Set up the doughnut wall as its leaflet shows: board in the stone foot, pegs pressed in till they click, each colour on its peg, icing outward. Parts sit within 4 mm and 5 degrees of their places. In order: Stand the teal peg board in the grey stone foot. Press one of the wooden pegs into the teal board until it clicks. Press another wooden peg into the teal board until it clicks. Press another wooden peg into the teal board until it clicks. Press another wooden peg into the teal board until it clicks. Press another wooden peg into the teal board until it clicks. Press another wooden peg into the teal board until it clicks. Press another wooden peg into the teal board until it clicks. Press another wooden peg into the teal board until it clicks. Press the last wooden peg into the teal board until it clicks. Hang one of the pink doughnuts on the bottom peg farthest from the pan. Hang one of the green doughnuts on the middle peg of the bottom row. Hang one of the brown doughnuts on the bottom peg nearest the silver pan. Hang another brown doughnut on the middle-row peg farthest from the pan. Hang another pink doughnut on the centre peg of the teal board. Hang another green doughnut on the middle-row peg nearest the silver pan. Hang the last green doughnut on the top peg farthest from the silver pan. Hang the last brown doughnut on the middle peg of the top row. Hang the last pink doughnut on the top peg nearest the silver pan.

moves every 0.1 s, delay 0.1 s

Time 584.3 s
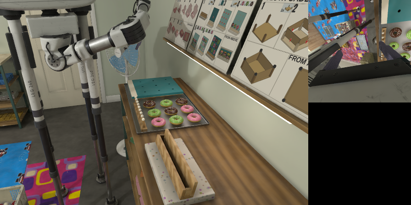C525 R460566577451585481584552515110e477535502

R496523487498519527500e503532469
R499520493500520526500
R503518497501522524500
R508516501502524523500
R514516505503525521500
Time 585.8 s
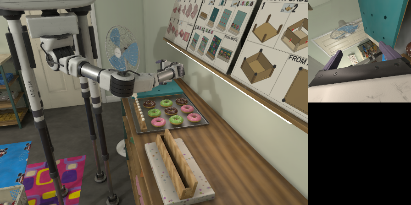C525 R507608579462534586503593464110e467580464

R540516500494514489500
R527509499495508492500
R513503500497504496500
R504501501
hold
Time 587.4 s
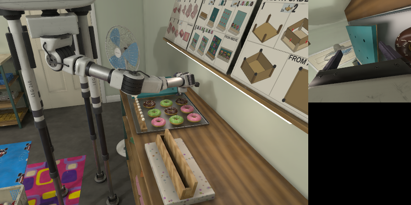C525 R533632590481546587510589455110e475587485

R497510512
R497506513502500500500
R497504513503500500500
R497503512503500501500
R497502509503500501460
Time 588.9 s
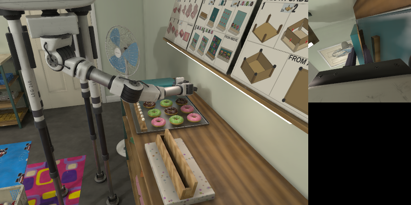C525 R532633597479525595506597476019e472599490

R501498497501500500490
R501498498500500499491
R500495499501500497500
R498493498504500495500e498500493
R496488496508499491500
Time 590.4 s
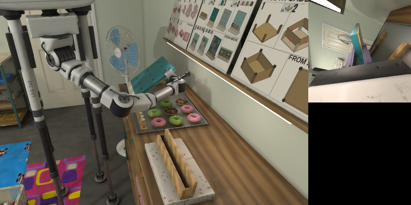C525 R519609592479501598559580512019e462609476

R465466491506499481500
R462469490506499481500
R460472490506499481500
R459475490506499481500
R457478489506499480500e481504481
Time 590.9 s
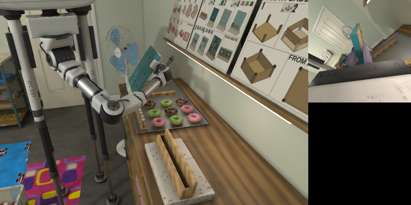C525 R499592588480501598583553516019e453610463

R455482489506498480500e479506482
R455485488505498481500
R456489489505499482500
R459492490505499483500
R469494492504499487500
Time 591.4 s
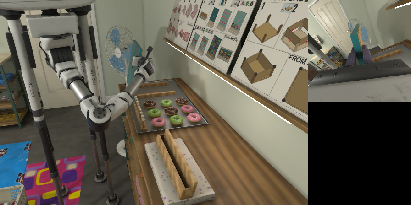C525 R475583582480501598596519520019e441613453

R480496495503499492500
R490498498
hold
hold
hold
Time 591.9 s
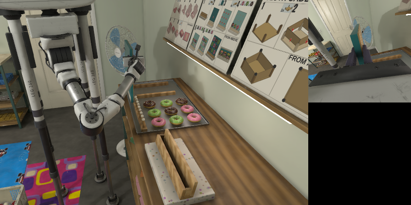C525 R466582580479501598598504521019e435615451

R499499500501500501514
R499499500501500501508
hold
hold
R500499500501499500500
hold
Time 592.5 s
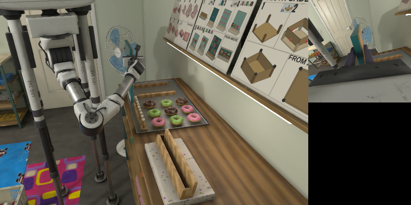C525 R465582580479500598598505521027e435615451

R500501501498500500500
R500500501494500499500
R500500502488499497500
R499500503481499496500
R499500503476499495500
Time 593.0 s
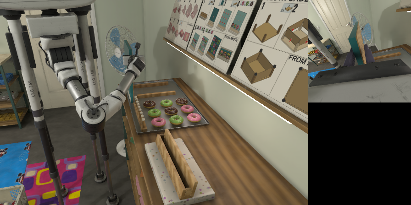C525 R466582581478510597598505521027e439607448

R499499502473498494500
R500499502472498493500
R500499503472498493500
R499499505472498493500
R498499508471498493500
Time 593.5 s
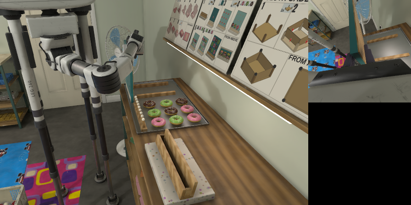C525 R465581582479557579597506522027e457564449

R498500512471499493500
R497501516472499493500e518444560
R495502519472498493500e522469568
R495501520472498493500e523487574
R495500522472498493500e519494580
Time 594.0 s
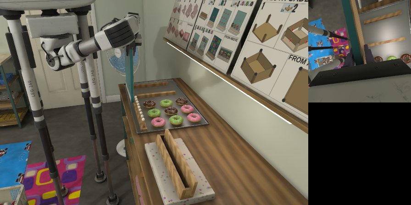C525 R463581591487594533597506522027e472531485

R494500526473498493500e512496584
R493501530475498493500e505501585
R493501530476499493500e495499581
R494501526480499494500
R495500518487499496500
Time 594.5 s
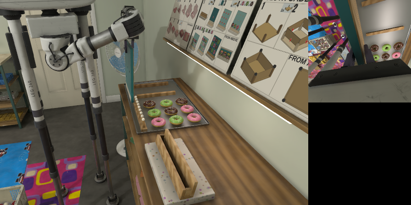C525 R460581606497599485598506521027e474529528

R497500510493499498473
hold
hold
R500500500500500500500
hold
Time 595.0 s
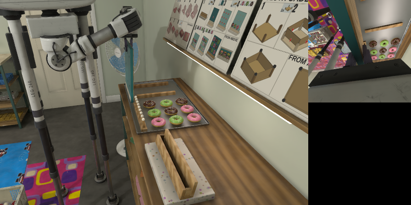C525 R459580610500597476598505521019e472528534

hold
R500498500
R500494500
R500487500500500500500
R500478500500500498500
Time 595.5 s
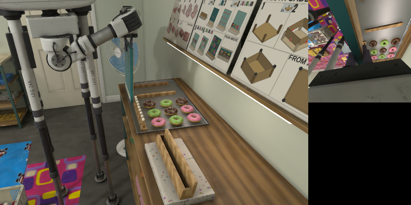C525 R459578609500597476598505521019e472528534

R500470501501500496500
R501467501502500494500
R502468501503500493500e493485498
R502471500502500492500e497494500
R502476500502500493500e499499502
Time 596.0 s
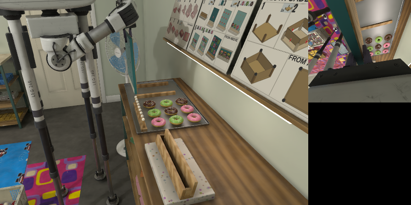C525 R460563609512597479597493521019e468521534

R501483501501500495500e500501502
R501490501501500498500e500501502
R500495500
hold
hold
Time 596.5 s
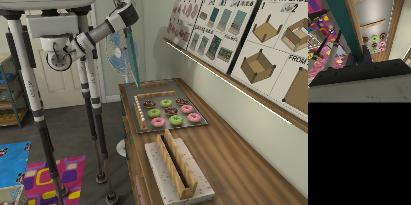C525 R461559610515597480597489521019e468521535

R500498500500500499500
B502500496
B506499484
B513498467
B519498452
B524497442
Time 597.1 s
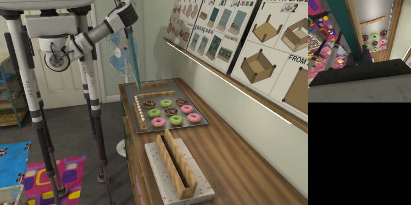C525 R465559600515597479598489515019e467521521

B525496437
B525496438
B522497445
B517498456
B511499471
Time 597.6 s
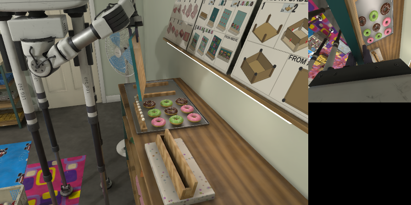C525 R473559566510597476599488494019e461521492

B505500488
hold
hold
hold
hold
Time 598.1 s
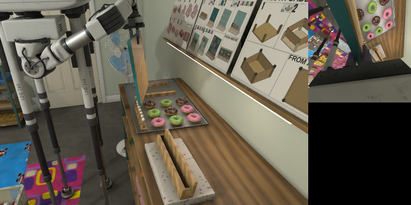C525 R475559558509597476599489489019e458521485

hold
hold
hold
R502497495
R504497487500499500500
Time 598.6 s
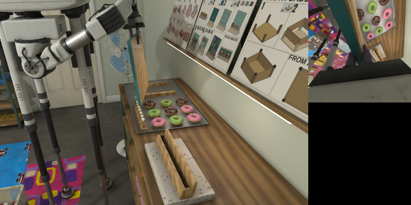C525 R475559558509597476599489489019e458521485

R508497477500498501500
R512497469500498502500
R515497461500497502500
R517497455500497503500
R518497451500497503500
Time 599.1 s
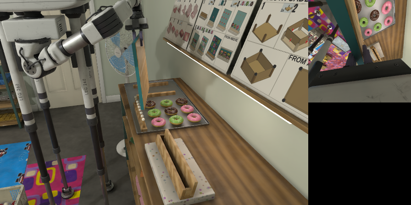C525 R480559542506597477600492494019e457522472

R518497451500497503500
R517497451500497503500
R517497452500497503500
R518498451500497503500
R518498451500497503500e486504469
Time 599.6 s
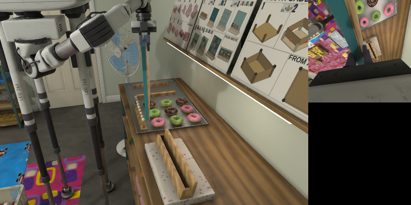C525 R490559515502597477600498501019e452526451

R518498451500497503500e484500472
R518498452501496503500e484500475
R518498452501496503500e485500478
R518498452500497503500e486500481
R518498452500497503500e488500484
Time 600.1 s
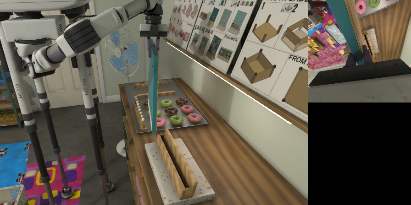C525 R499559487497598478600504509019e444528436

R518498452500497503500e490500487
R519499452500497503500e491500490
R519499452500497504500e493500493
R519499453500497504500e497501496
R519499454500497503500e499501498
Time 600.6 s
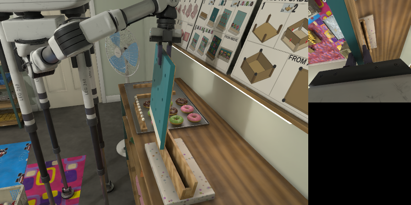C525 R510559458492597478598512516019e438529429

R519499457501497503500e502500502
R518498461501497503500
R516498467500497502500
R514499472499498502500
R512498475500499502500
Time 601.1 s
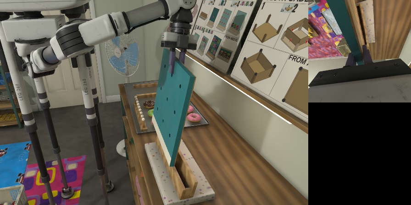C525 R518560437489597478596516522019e440530430

R511498477500499502500
R511498478
R510498479
R508497481
R506497484
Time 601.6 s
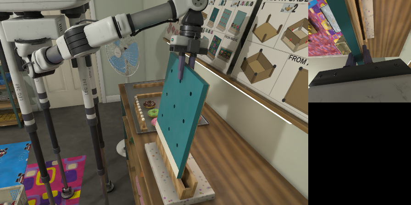C525 R524560424488597479596517523019e444531434

R505497489
R503497493
hold
R499497500
R499497501500500501500
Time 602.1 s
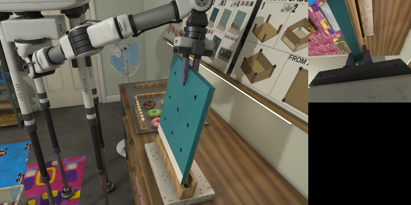C525 R525560420488597478596517522019e446531436

hold
hold
R499497501500499501500
hold
R500498501500500501500
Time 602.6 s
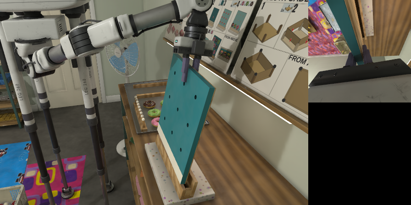C525 R525560420488597478596517523019e446531437

R502499501
R503499502
R503499502500500501500
R503499503
R504499503
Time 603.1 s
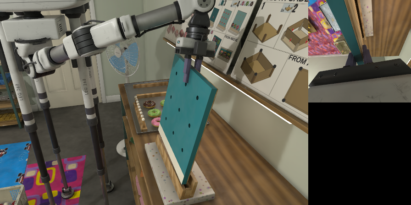C525 R527561421487597479596518523019e448532439

R504500502
R504500502
R503500502
R503499503
R503500503499499501500
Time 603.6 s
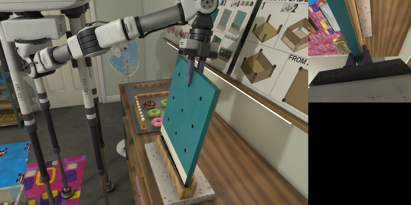C525 R529562421487597479596518523019e451533443

R503500502
R501501501
R499502501
R498503501501500500500
R498503500
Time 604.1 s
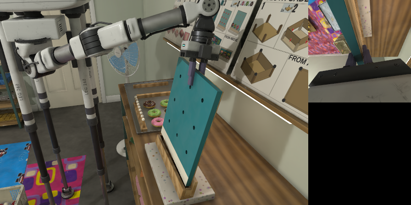C525 R530564422487597478595519523019e452534444

R499502499
R500501498
R500501497
R499501497
R499501497500499499500
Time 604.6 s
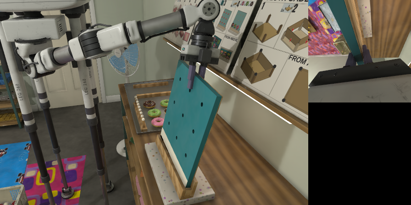C525 R530567421486597478595519523019e452535443

R498501500
R498502502
R498502502499499499500
R498502503
R498501503499499500500
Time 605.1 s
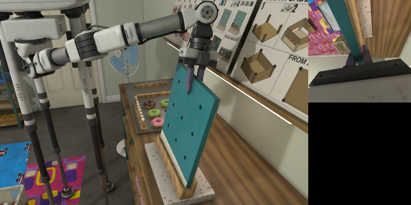C525 R529569421487597477596518523019e449535438

R498501503499499500500
R497502503
R497502503499499500500
R497501503
R498501503499499500500
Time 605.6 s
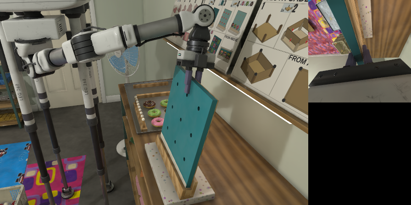C525 R528571422488596476596518523019e447536435

R498502504
R497502504
R497502503
R497501503500499501500
R497502503500499501500
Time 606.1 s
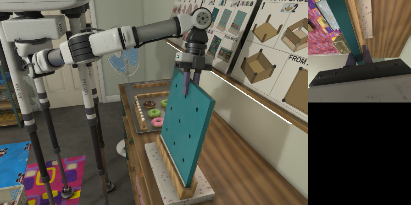C525 R527573424489596474596518523019e446536433

R498502502500499501500
hold
hold
R500498500500499500500
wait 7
R500500500500500500517
hold
hold
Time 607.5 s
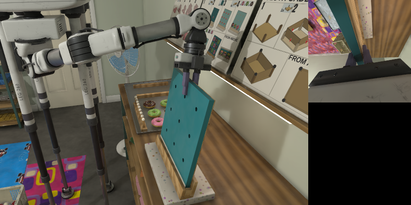C525 R527573424489596473596517523019e445536432

hold
hold
hold
R499499500
R499496501
R500492502
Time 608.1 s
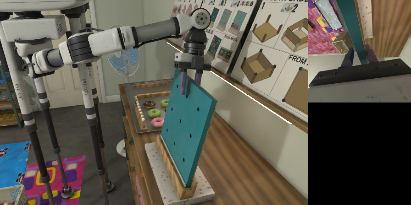C525 R527573424489596473596518523036e445536432

R501484503
R502477504500500501500
R501472505
R498472507
R487475508
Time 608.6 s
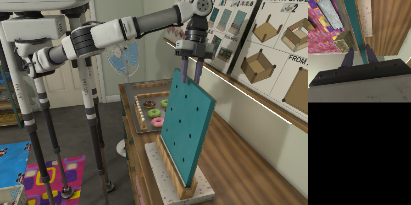C525 R527561427488596473596518523036e447531438

R475480511
R463489514501500499500
R455499519502500499488
R454513526503501499500
R458525534505501499500
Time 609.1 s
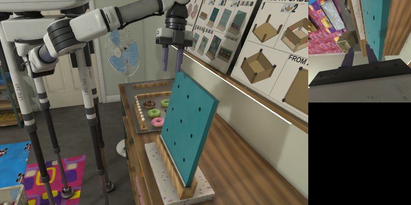C525 R508558437490596474596516523036e431526424

R465536540506501499500
R472542543506501499500
R476545544506502499500
R479547544506502499500
R481548544507501498500
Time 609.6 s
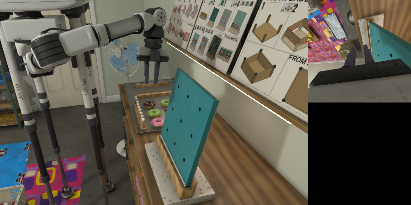C525 R494580459493598483597511523024e426536415

R483550544507501498500
R485550543506501498500
R486551542506501498500
R487552540506501498500
R488553537506501498500
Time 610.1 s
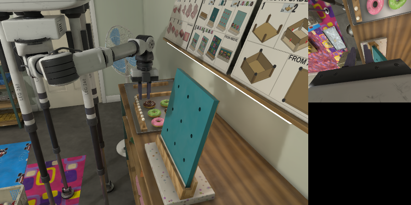C525 R487604480497600493597505522024e430547415

R490553532505501499500
R492549526504501499500
R495537518503500499500
R497524510502500499500
R499512504
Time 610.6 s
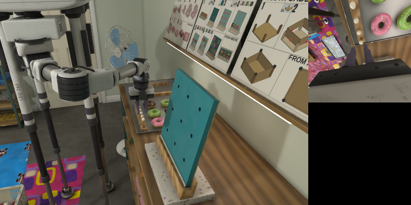C525 R483629494499600499598501521024e436561418

hold
hold
hold
hold
R502506500
R504513500501500499500
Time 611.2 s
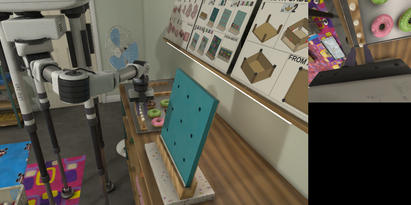C525 R483631494499600500598501521024e437563418

R503519500
R502523500
R501521501
R501517500500500500476
R500510500
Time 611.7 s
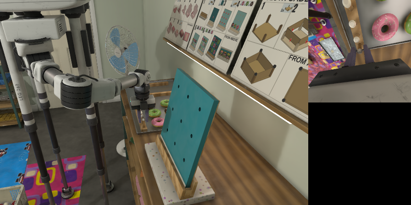C525 R485642494500600501598500521024e437569419

hold
hold
hold
hold
R500498500
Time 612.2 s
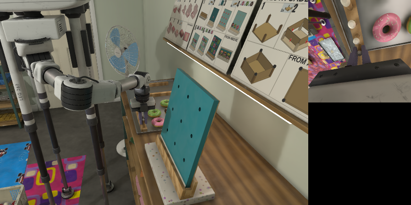C525 R485643495500600501598500521013e437570419

R500494500
R500487499
R500477496500501499500
R501468492502502498500
R502465481505505495500
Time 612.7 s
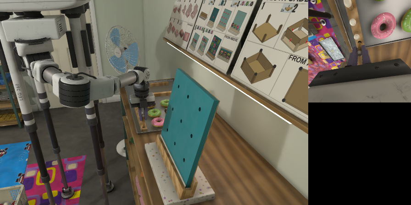C525 R485636493501600501598499520013e436566418

R502467469509507491500
R503474458512510487500
R505481451514512484500
R506487448515513483500e421527471
R506490447515513483500e420533480
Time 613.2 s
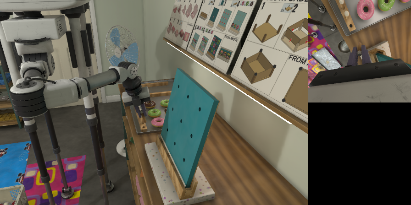C525 R486621470529594520596471497013e401568399

R506492446515513483500e424536491
R507493445515513483500e430539500
R508494444515513483500e439540508
R508495444515513483500e448541514
R509496444515513483500e460542519
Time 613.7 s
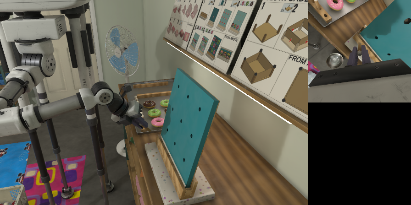C525 R488617443559574532580450468013e370585399

R510497444514513483500e470541521
R511498444514513484500e480542523
R514499444515513484500e492541523
R519501445515512484500
R523503449513512484500
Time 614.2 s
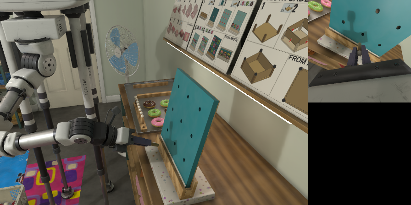C525 R495616409587539530548442434013e357611413

R527505461510510488500
R529507475507507492500
R523505488504504496500
R514503498502502498500
R506501501
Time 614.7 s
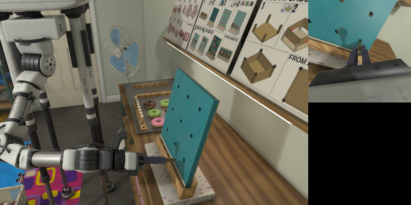C525 R506619396595522523532445423013e368619417

R502500502
hold
hold
R501500501
R502500501
R504501501
